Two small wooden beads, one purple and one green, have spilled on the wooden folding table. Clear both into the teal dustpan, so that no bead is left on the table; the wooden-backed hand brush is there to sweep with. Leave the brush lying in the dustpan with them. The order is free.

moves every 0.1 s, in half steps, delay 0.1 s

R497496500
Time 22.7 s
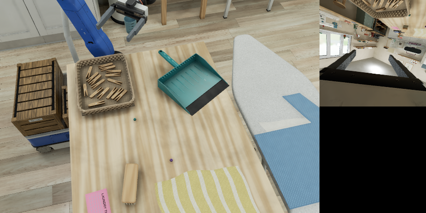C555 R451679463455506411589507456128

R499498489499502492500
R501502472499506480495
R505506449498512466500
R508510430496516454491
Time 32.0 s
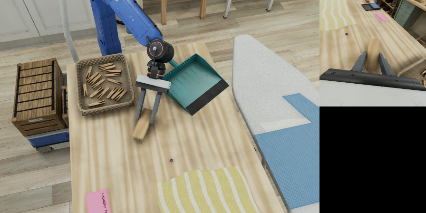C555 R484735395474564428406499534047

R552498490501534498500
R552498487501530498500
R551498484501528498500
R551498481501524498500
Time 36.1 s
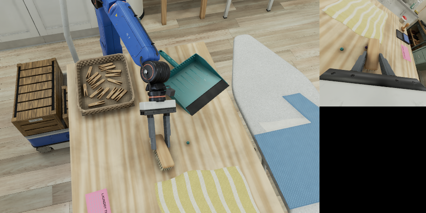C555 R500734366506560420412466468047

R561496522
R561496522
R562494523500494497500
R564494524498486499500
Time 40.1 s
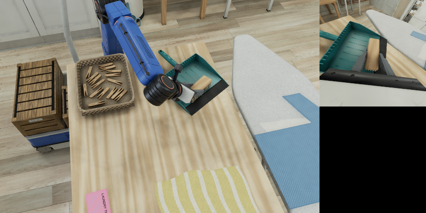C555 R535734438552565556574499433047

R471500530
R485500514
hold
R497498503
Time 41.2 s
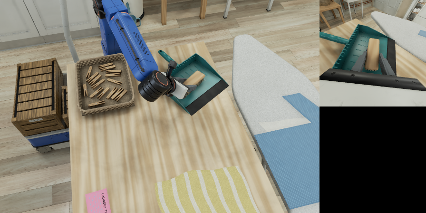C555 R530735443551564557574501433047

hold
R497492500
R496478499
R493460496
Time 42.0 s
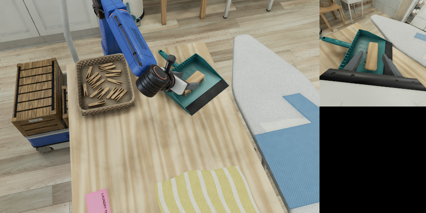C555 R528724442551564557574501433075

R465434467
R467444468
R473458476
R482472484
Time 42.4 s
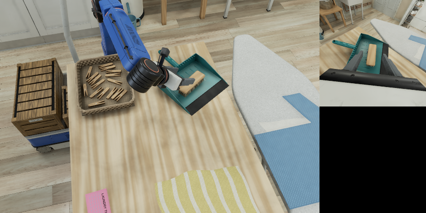C555 R522711435551565557574500433075

R488482492
hold
hold
hold
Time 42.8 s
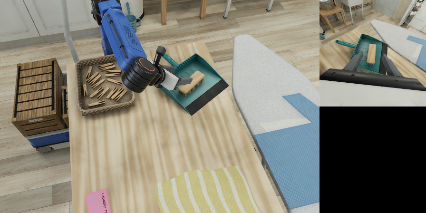C555 R520707432551564557574500433075

hold
hold
hold
hold
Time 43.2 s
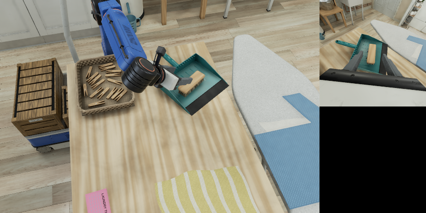C555 R520707432551564557574501433075

hold
hold
hold
hold
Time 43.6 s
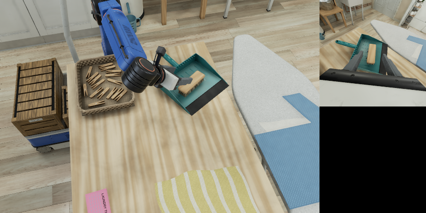C555 R520707432551564557574501433075

done
